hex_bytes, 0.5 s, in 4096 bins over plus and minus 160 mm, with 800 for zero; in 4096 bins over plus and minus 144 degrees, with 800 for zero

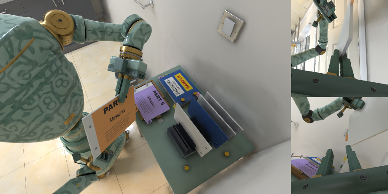R -174 572 193, 57 -44 69, 35 -64 -69, 30. L -113 392 243, -30 54 -79, 87 -18 -45, 5. Base. Camera 750, -7 85 53, 100 8 0

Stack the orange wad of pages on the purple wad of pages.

9BD8EB6C67D189E8D6BB16C34878FB8B9751915FFF800800800
